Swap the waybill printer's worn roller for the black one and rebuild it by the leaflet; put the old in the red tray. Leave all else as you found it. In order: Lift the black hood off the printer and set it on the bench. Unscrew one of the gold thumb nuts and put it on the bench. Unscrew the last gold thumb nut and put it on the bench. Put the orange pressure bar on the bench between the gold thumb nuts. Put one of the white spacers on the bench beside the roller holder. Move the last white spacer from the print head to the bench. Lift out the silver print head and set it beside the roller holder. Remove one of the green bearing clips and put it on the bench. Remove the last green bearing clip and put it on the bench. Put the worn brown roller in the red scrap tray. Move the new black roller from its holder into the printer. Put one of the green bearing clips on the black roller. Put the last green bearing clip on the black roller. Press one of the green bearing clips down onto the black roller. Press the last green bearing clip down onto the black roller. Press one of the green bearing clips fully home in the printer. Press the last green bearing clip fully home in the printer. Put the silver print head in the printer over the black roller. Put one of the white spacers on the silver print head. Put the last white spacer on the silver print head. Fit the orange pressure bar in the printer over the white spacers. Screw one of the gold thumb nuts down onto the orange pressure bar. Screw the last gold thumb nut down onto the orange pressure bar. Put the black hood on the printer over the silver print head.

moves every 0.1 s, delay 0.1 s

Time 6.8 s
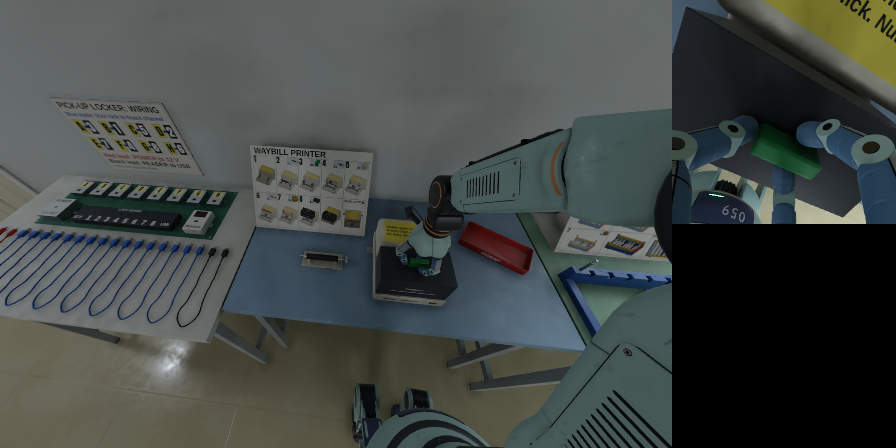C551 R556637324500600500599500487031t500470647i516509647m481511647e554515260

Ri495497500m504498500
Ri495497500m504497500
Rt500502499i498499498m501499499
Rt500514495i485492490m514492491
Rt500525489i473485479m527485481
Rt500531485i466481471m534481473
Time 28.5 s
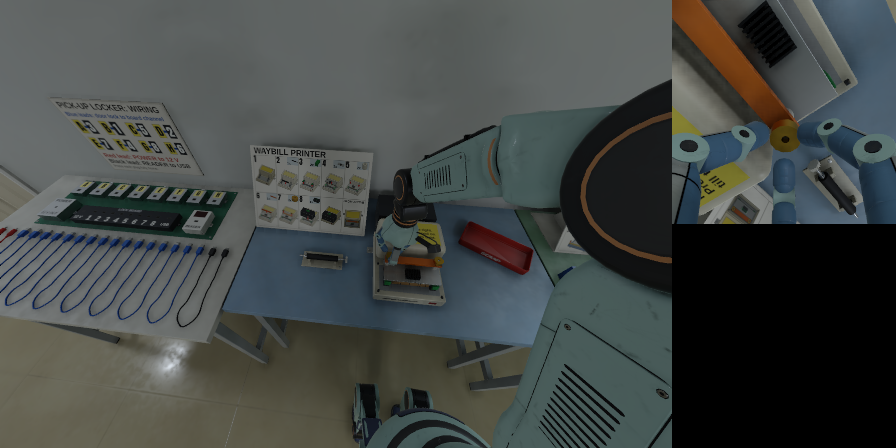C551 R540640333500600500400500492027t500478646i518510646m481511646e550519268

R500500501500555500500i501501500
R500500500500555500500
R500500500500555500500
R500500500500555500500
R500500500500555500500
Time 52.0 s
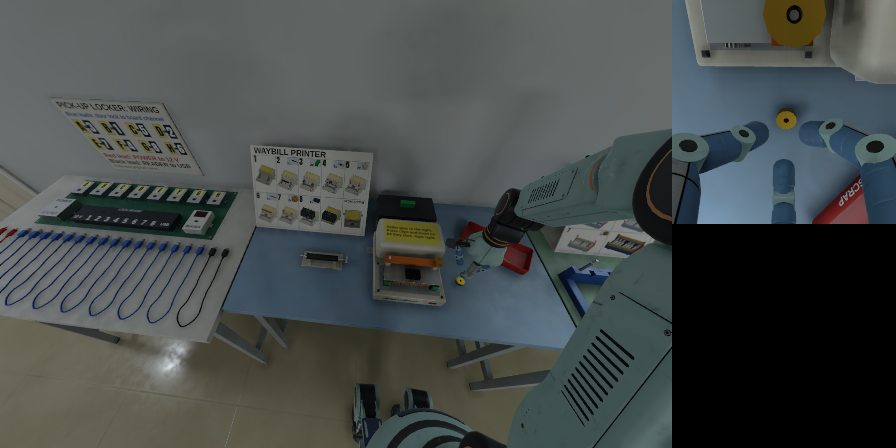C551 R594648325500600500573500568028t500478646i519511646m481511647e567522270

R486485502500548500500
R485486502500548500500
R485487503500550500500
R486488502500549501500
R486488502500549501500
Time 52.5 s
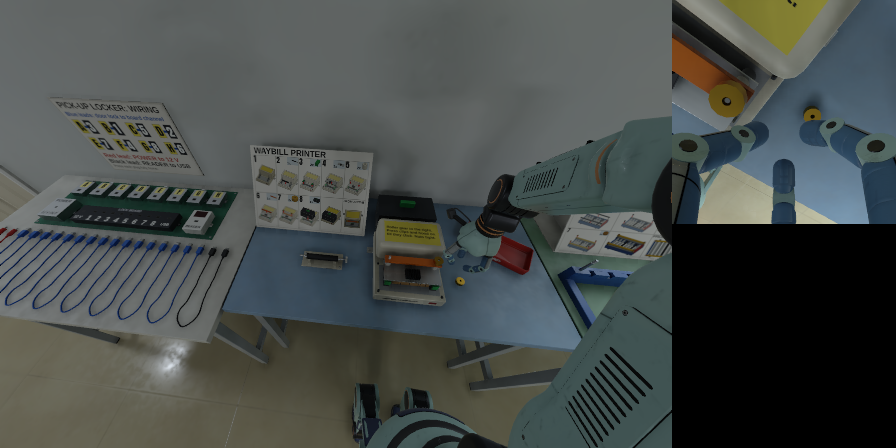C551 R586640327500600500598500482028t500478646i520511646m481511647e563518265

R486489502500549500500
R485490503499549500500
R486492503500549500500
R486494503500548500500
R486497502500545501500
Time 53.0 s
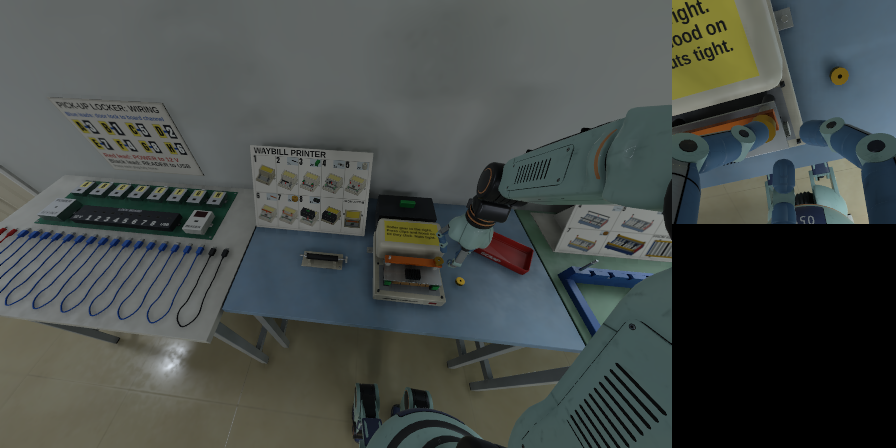C551 R578634328500600500545500411028t500478646i520511646m481511647e560516262

R490502502500534501500
R494507501500522500500
R497506500500511500500
R499502500
hold
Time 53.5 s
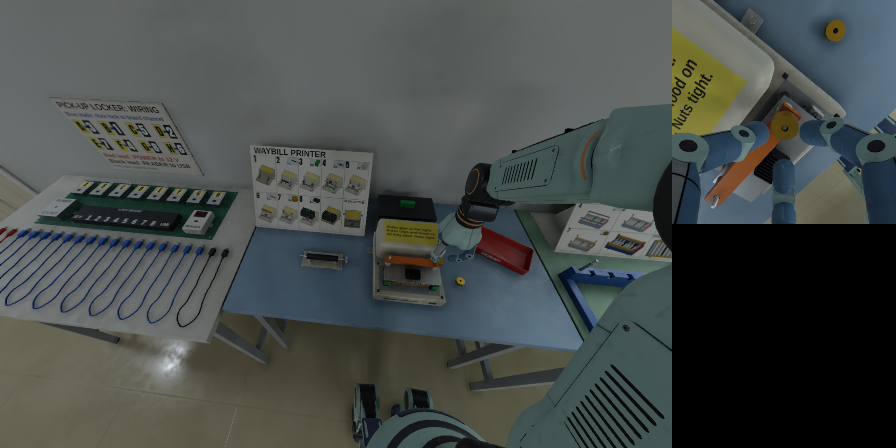C551 R574636329500600500501500400028t500478646i520511646m481511647e559517263

hold
R500505500500501500500
R500510500500503500500
R500516501
R501519500
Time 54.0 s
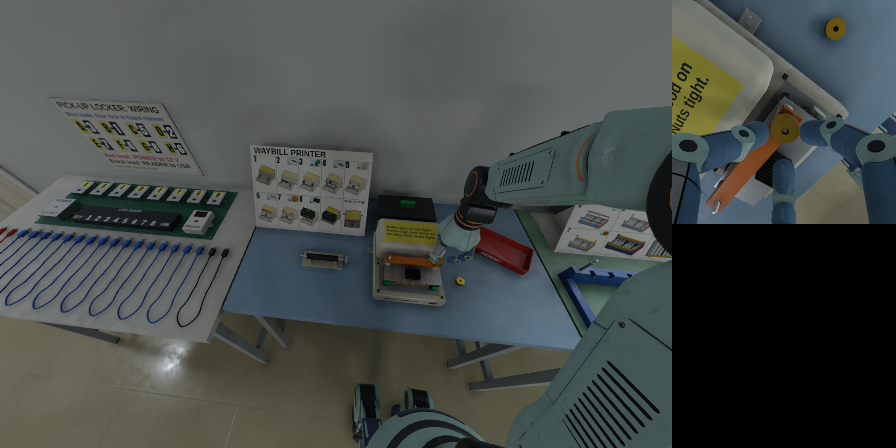C551 R574639329500600500498500400028t500478646i520511646m481511647e560518266

R501513500
hold
hold
hold
Rt500504500i496498500m504498500
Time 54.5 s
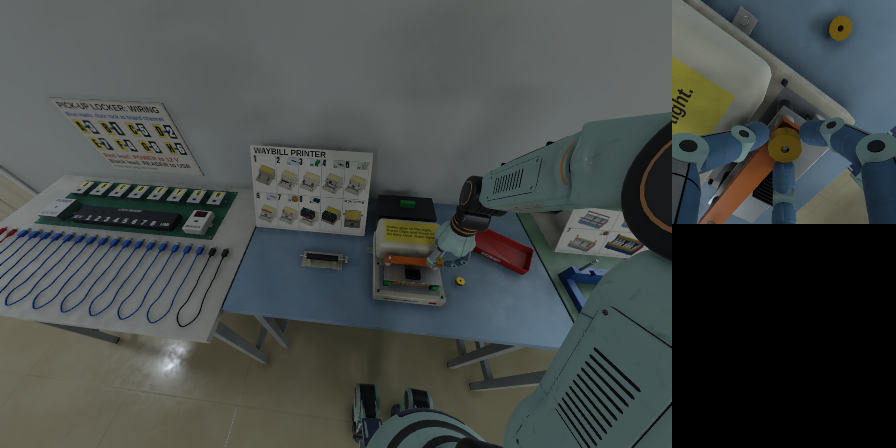C551 R575643329500600500498500400028t500478646i520511646m481511647e560519268

hold
Rt500504500i496498500m504498500
Ri496498500m500500499
Rt500503499i495498498m506497498
Rt500509496i488493494m514492493
Rt500512494i485492491m517490491
hold
R500500500m515492492
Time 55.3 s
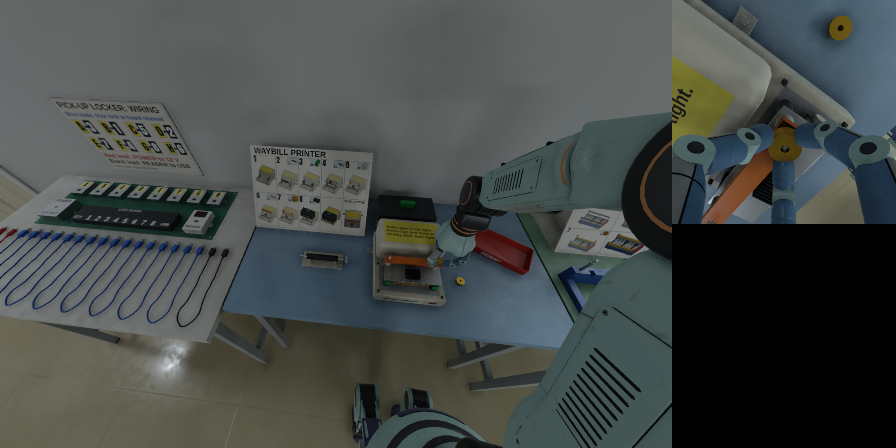C551 R575643329500600500498500400019t500483646i515509646m484509646e560519268

R500500500500498500500
R500500500500493500500t500510495i486492492
R500500500500473500500
R500500500500452500500
R500500500500442500500t500511495i486491492m517493491
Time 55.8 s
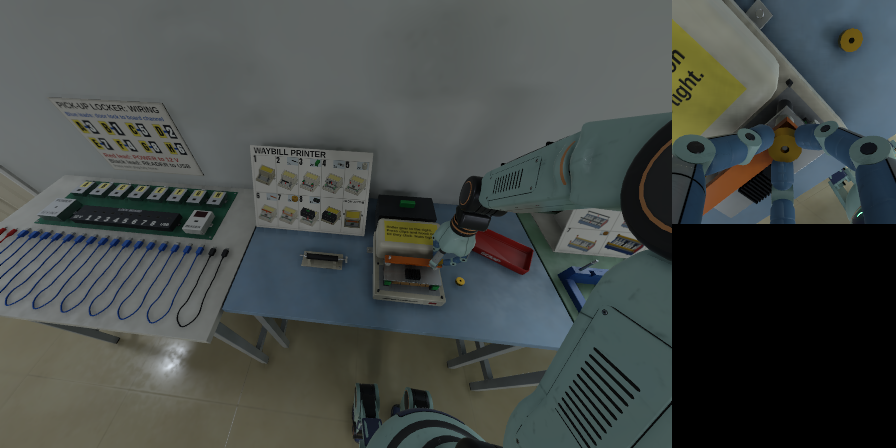C551 R574643329500600500537500407019t500483646i515509646m483508646e560519268

R500500500500442500500t500513494i484489490m519492490
R500500500500441500500t500514493i482488489m521491488
R500499501500440500500t500515492i481488488m522490487
R501499501500441500500
R501500501501440500500
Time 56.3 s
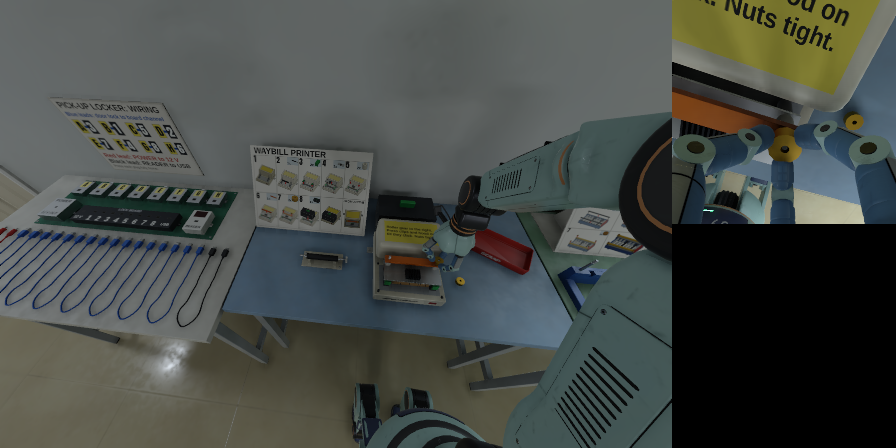C551 R574643329500600499600500492019t500483646i515509646m484508646e560519268

R501500501501441500500
R501499501500440500500
R501499501500441500500m522492488
R501500501500440500500
R500499501500440500500
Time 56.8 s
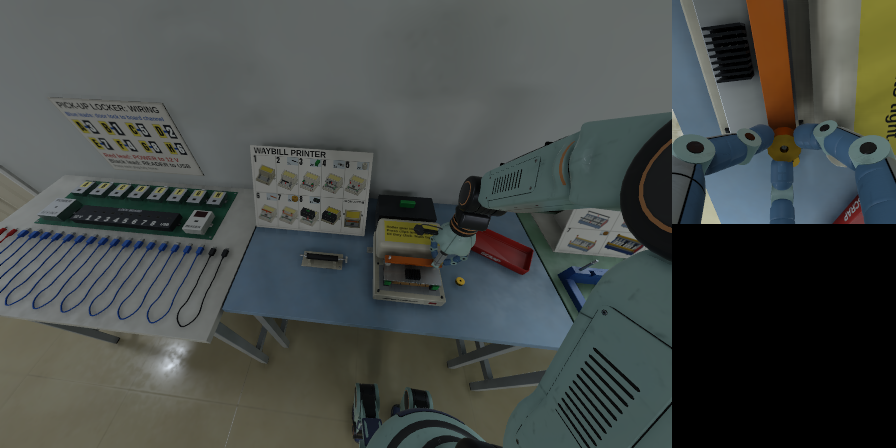C551 R575643328500600500551500586019t500483646i515508646m484508646e560519268

R500499502500441500500
R500500502500441500500
R500499502500441500500
R500499502500440500500
R500500501500440500500
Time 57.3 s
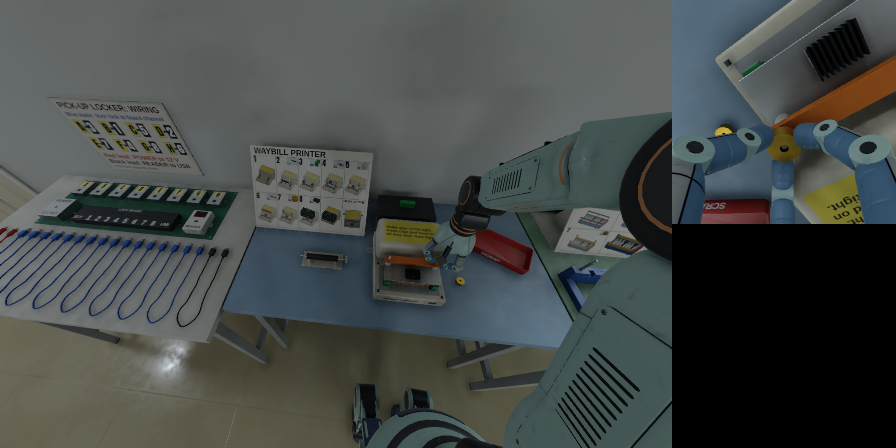C551 R574643329500600500445500583019t500483646i516508646m485508646e560519268

R500500501500441500500
R500499501500441501500
R500499501500441501500
R500500501501441500500
R499500501501441500500
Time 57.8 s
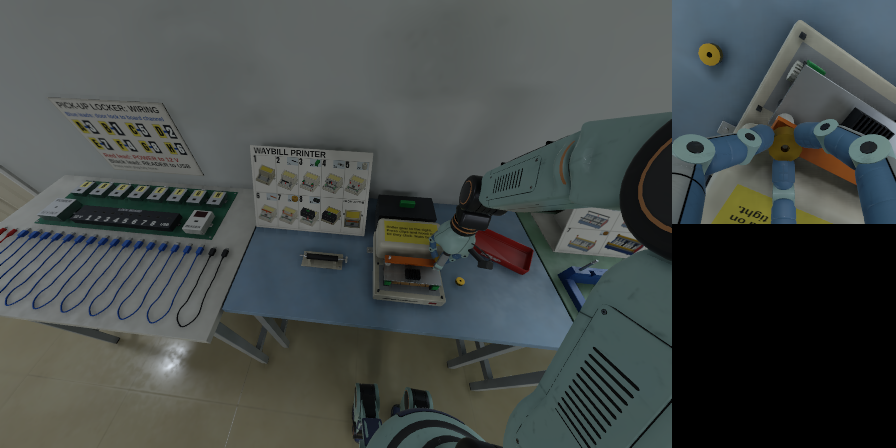C551 R575643329500600500401500488019t500483645i516508646m485509646e560519268

R499499501500440500500
R500499500500440500500
R500500500500445500500
R500500500500466500500i479488487
R500499500500488500500
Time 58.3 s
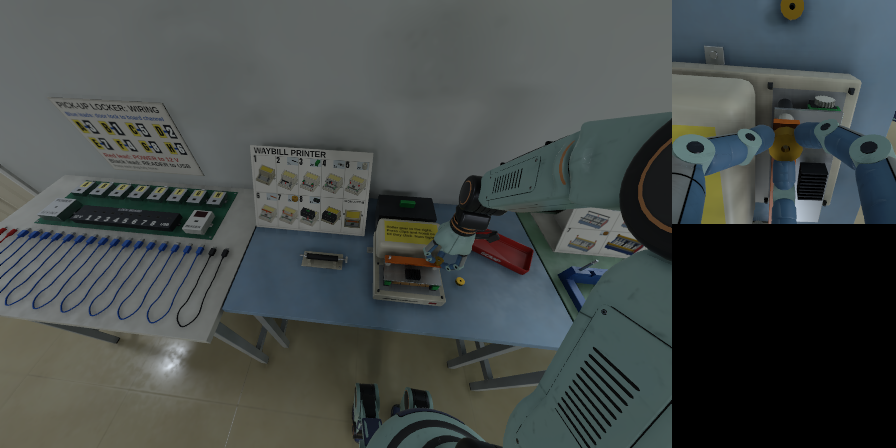C551 R575643329500600500453500412019t500483645i516508646m485509646e560519268

Rt500512494i482490490m517493491
Rt500510496i485492492m514495493
hold
Rm514494493
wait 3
R501499500500501500500t500505498i492496497m508497497
R501498500500507500500t500501500i499500500m501500500
R500495500500527500500t500498500i502501500m498501500
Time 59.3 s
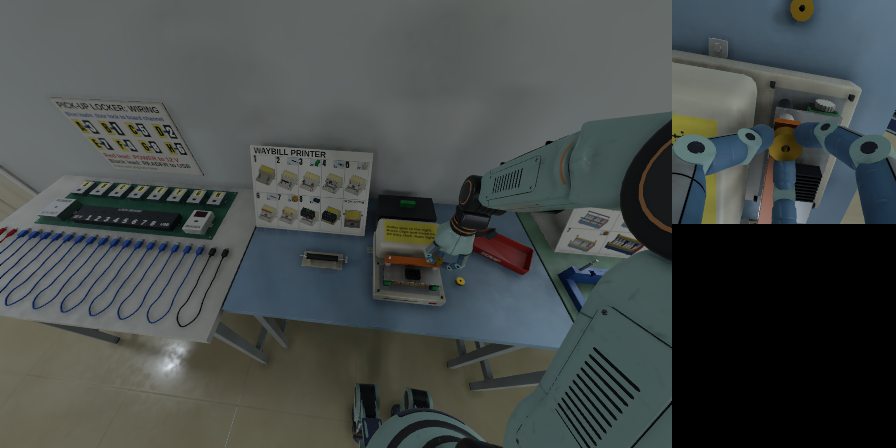C551 R575643329500600500453500412020t500483646i516509646m484510647e560519268

R500494500500547500500t500498499i502501499
R500494499500557500500t500498499i501501499
R500495500500559500500
R500497500500560500500t500498501m499501500
R500500500500559500500i500501501
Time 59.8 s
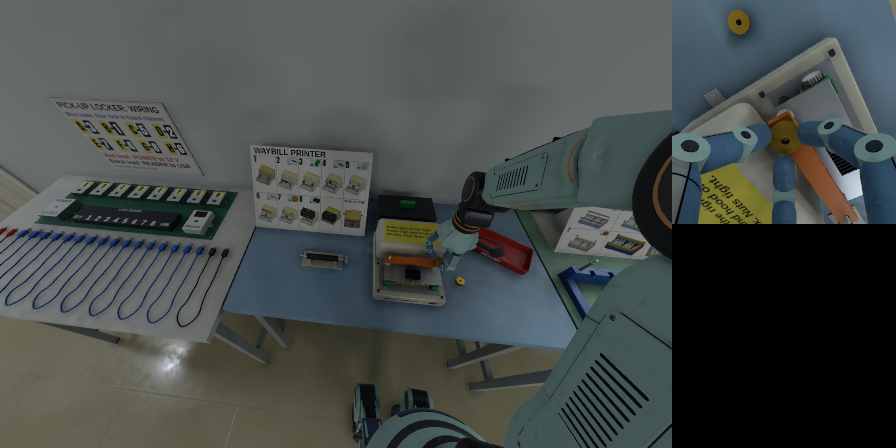C551 R575640329500600500401500484025t500480646i519510646m483510646e560518266

R500500500499560500500m499501500
R500500500499559500500t500499500m499500500
R500500500500559500500
R500501500500560500500
R500500500500559500500
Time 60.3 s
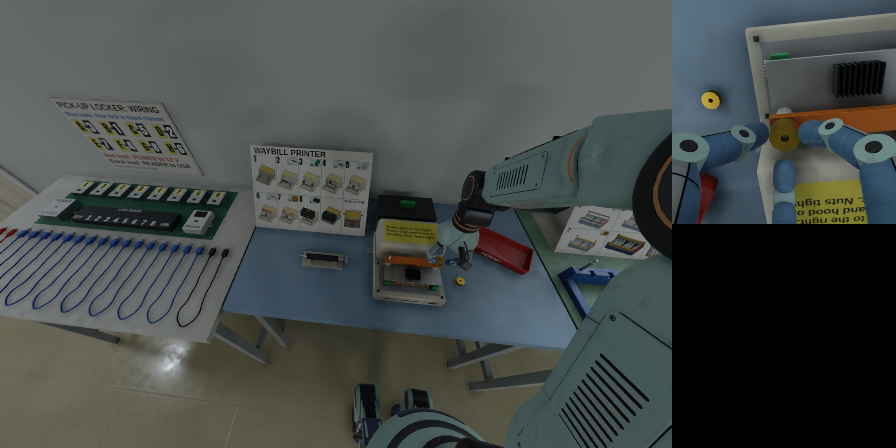C551 R575640329500600500443500582027t500478646i519511647m481511646e560518266

R500500500500558500500
R500500500500559500500
R500500500500560500500
R500500500500560500500
R500500500500560500500
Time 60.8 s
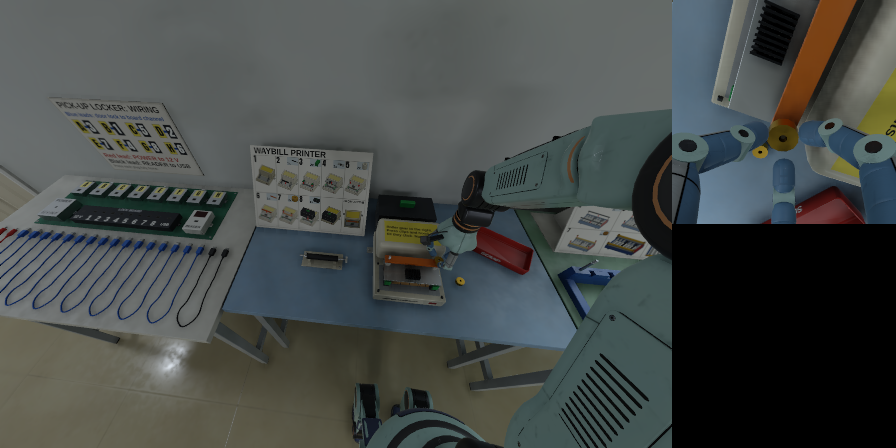C551 R575640329500600500548500588027t500478646i519511647m481511646e560518266

R500500500500559500500
R500500500500559500500
R500500500500560500500
R500500500500559500500
R500500500500560500500
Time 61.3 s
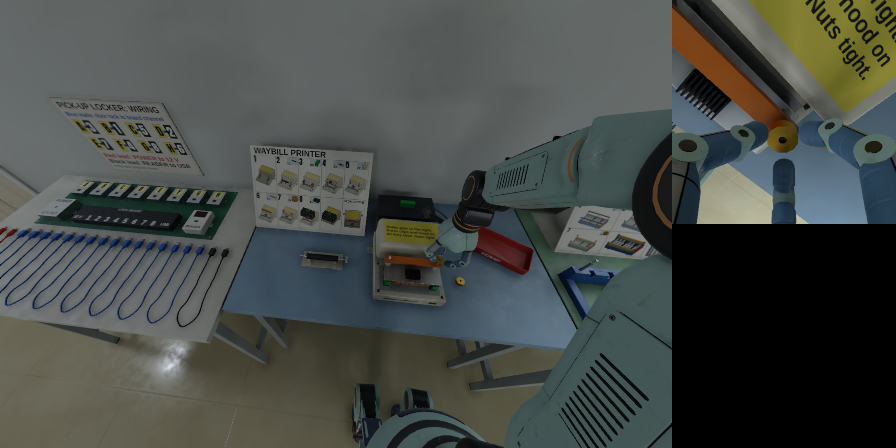C551 R575640329500600500600500495027t500478646i519511647m481511646e560518266

R500500500500560499500
R500503500500559499500
R499505500500559500500
R500506500500559500500
R500506500500555500500
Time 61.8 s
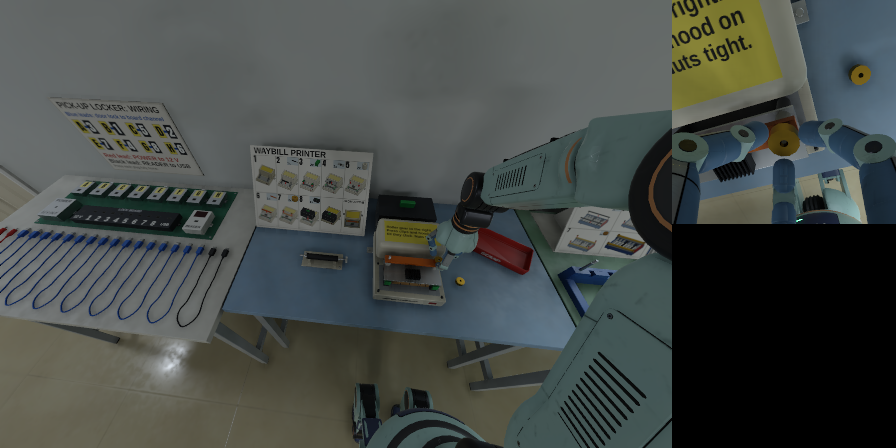C551 R575642329500600500539500408027t500478646i519511647m481511646e560519267

R500504500500534500500
hold
hold
hold
R500500500500498500500t500504500i495497500m504498500
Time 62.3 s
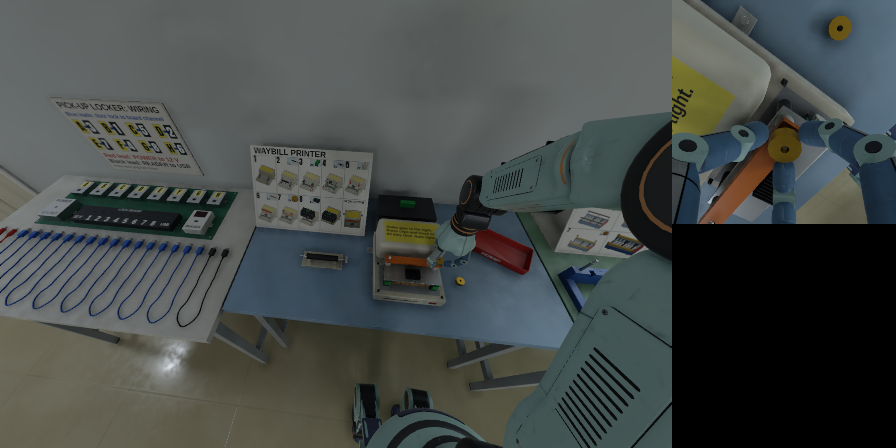C551 R575643329500600500499500400027t500478646i519511647m481511646e560519268

R500500500500493500500
R500500500500473500500t500504500i495497499m504498500
R500500500500452500500t500504500i499500499m500501500
R500500500500443500500t500502499i495497498m505498498
R500500500500441500500t500506497i490494495m510495495
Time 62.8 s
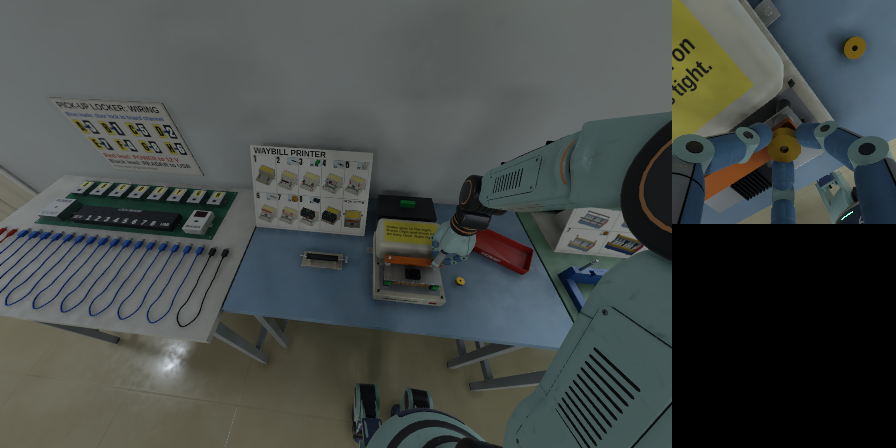C551 R575643329500600500547500412022t500482647i516510647m482510647e560519268

R500500500500441500500t500510495i486491492m516492492
R500500500500440500500
R500499500500441500500i487492493m516493492
R500499500500440501500
R501499500500440501500
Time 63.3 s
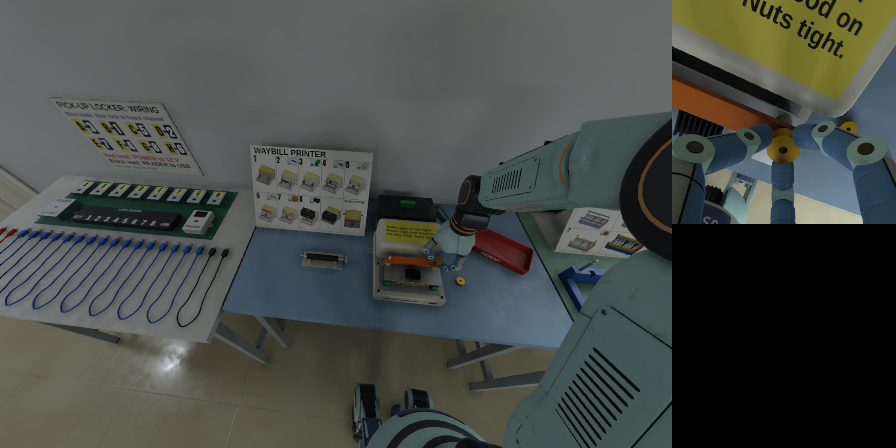C551 R574643329500600500600500504019t500482646i514508646m483509647e560519268

R501499500500441500500
R501499500501441500500
R501499500500440500500
R501499500500441500500t500511495i486495494m514493493
R501499501500442500500
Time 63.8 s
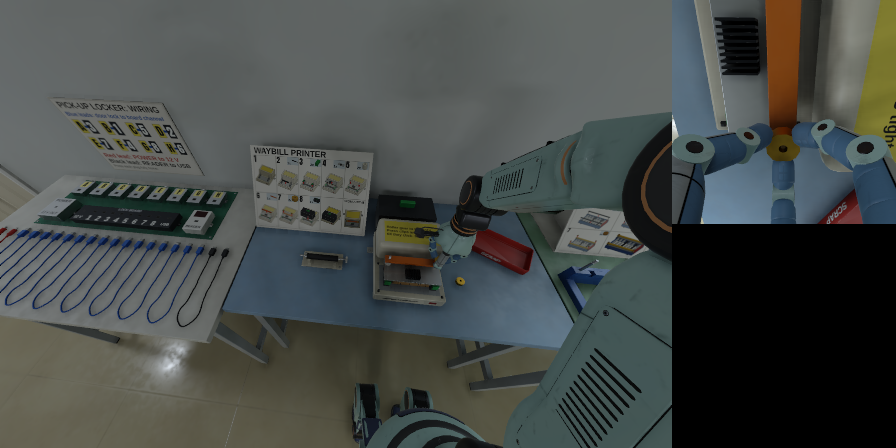C551 R575643329500600500540500591019t500482646i515507646m484509646e560519268

R501499501500441500500
R501499501500440500500
R501499501500440500500
R501500501501441500500
R501500501501441500500
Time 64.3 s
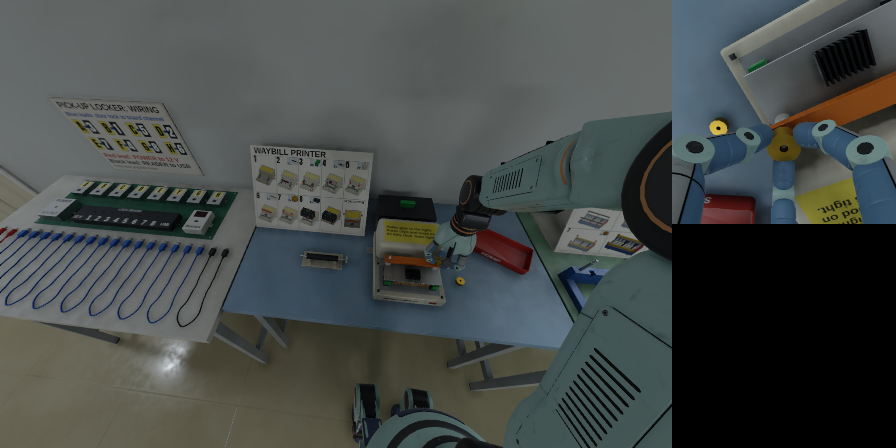C551 R575643328500600500436500577019t500482646i515508647m484509646e560519268

R501499501500441500500
R500499502500441500500
R500499502500440500500
R500499501501440500500
R500500501501441500500i485494492m513491492
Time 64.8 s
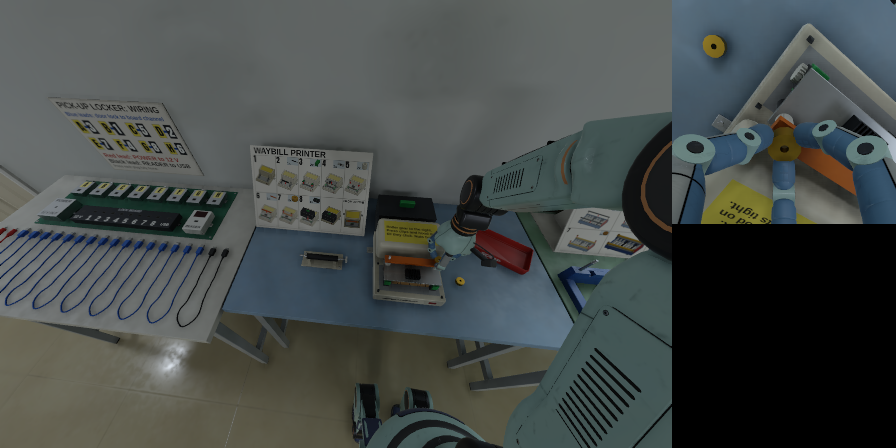C551 R575643329500600499403499476019t500482646i515508647m484509647e560519268

R500500501501441500500
R500499501500445500500
R499499501500466500500
R499500501500488500500
hold
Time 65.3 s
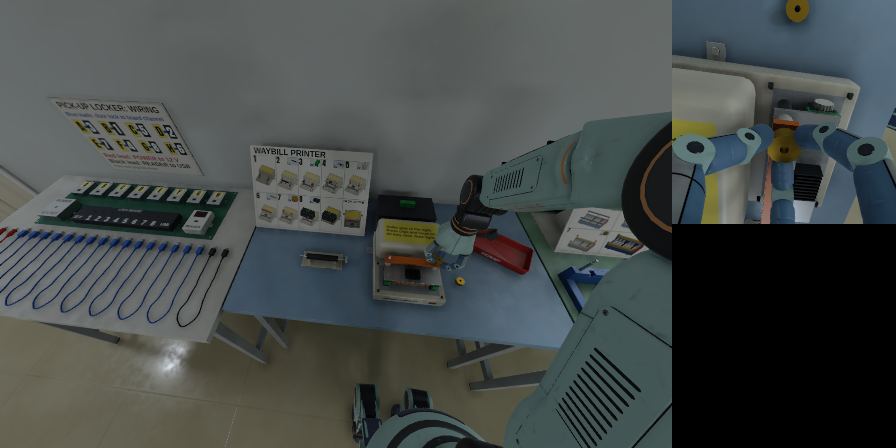C551 R575643329500600500455499411019t500482646i514509647m483508646e560519268

Ri487492493m515493492
Rt500507497i490494495m511495495
R499499501501502500500t500503499i496498499m504498499
R499498501501507500500t500499500i500501500m499500500
R499496500500526500500t500497500i502502500m497501500
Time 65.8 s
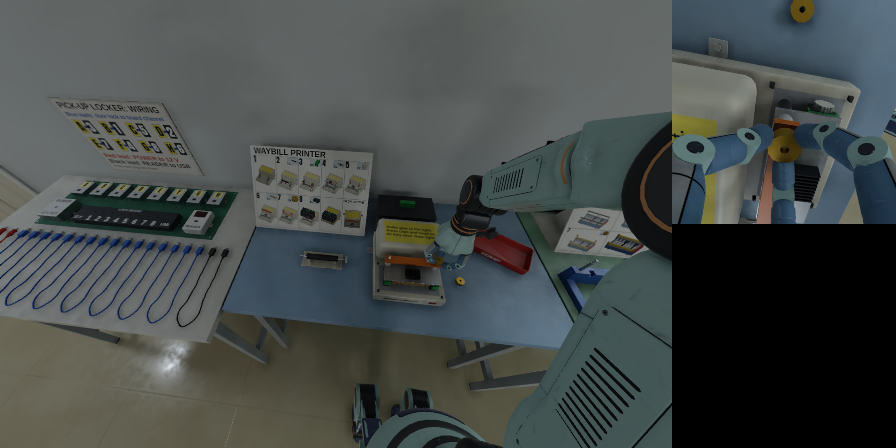C551 R575643329500600500454500411021t500482646i516509647m483509647e560519267

R500494500500545500500
R500494500500554500500i500501499
R500495500500556500500m499500500
R500497500499555500500i501501500
R500499500499555500500t500499500m500501500
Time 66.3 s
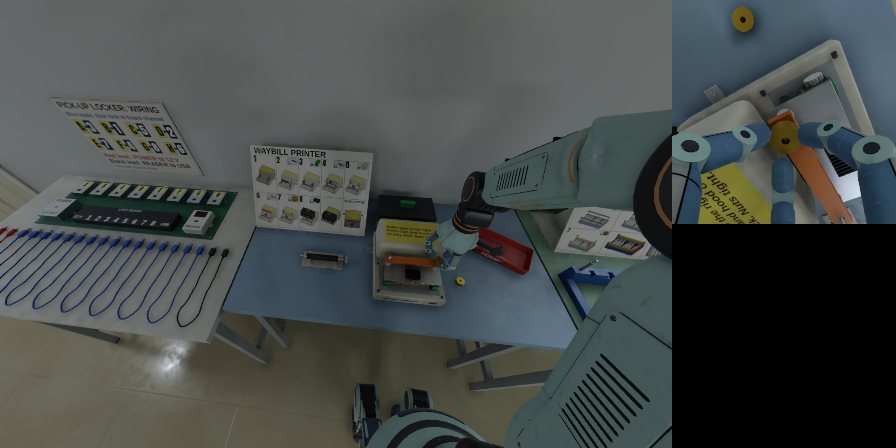C551 R575640329500600500402500478026t500479646i517511647m481510647e560518266

R500501500500555500500i502500500
R500501500500555500500i501500500
R500500500500555500500
R500500500500555500500
R500500500500555500500
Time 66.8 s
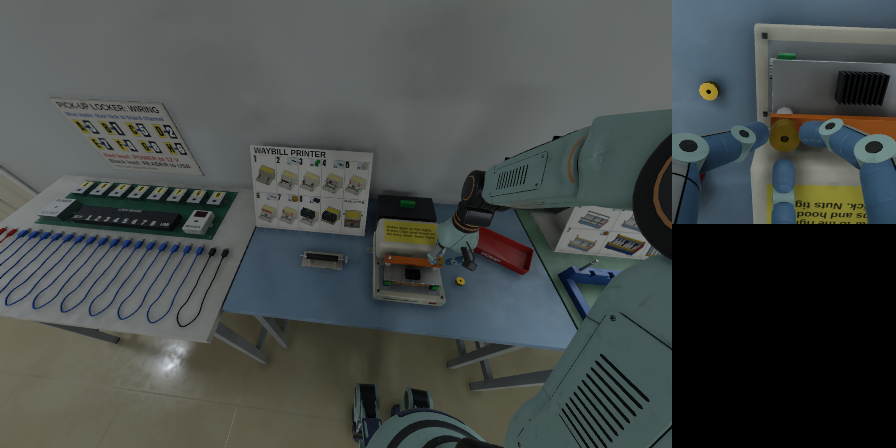C551 R575640329500600500432500573028t500478646i519511647m481511647e560518266

R500500500500555500500
R500500500500555500500
R500500500500556500500
R500500500500556500500
R500500500500555500500
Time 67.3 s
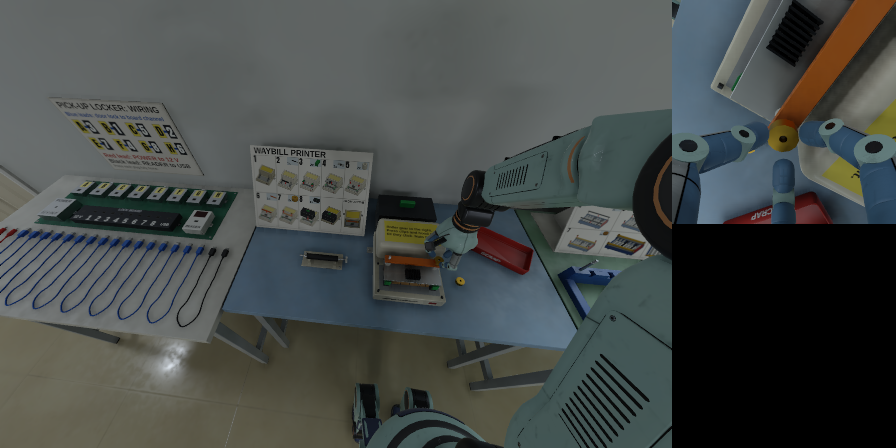C551 R575640329500600500528500596028t500478646i519511647m481511647e560518266

R500500500500555500500
R500500500500555500500
R500500500500555500500
R500500500500555500500
R500500500500555500500
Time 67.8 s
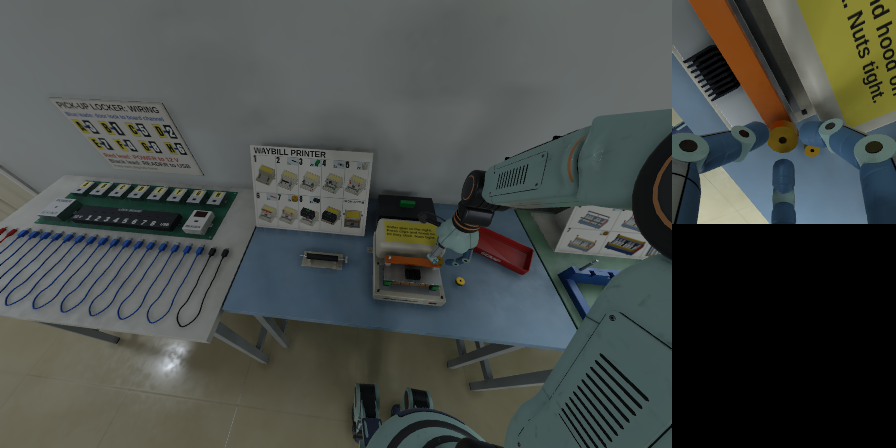C551 R575640329500600500597500524028t500478646i519511647m481511647e560518266

R500500500500555500500
R500500500500555500500
R500501500500555499500
R500503500500555499500
R500505500500555500500
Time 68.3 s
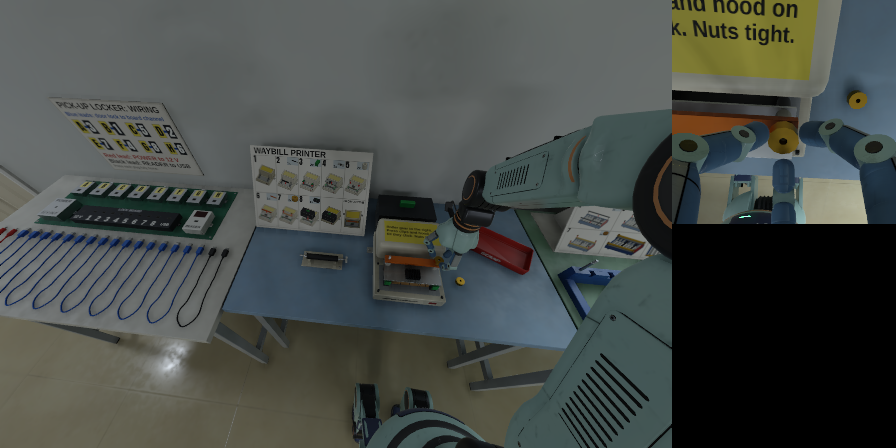C551 R575640329500600500571500429028t500478646i519511647m481511647e560518266

R500506500500556500500
R500506500500551500500
R500504500500532500500
R500501500500511500500
hold
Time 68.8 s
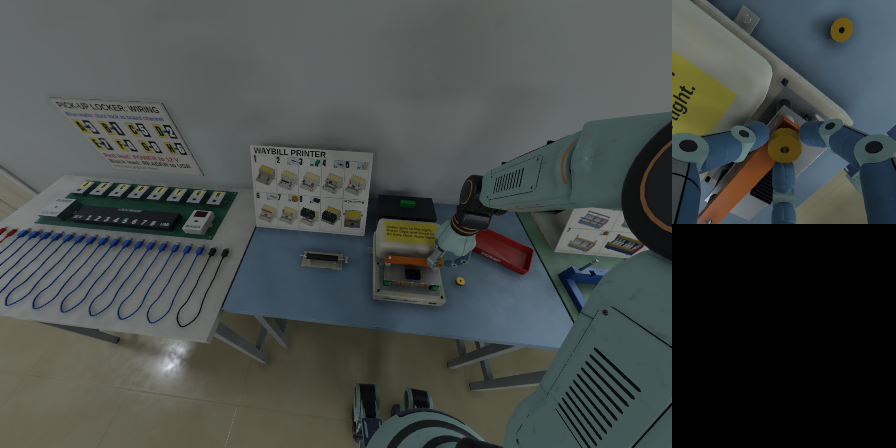C551 R575643329500600500498500400028t500478646i519511647m481511647e560519268

hold
R500500500500498500500t500504501i495497500m505498500
R500500500500493500500
R500500500500475500500t500504500i495497500m505497500
R500500500500456500500t500506499i500499499m500500499
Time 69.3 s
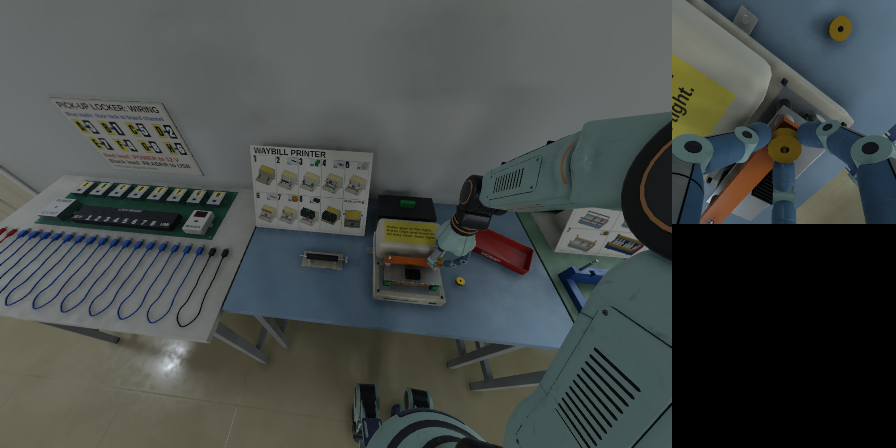C551 R575643329500600500507500400023t500481647i516510648m483510647e560519268

R500500500500447500500t500504498i495496497m505497497
R500500500500444500500t500508496i490493494m512495494
R500500499500444500500t500511494i485491492m517492491
R500499500501445500500i486492493m517492492
R500499500500445500500i486493493
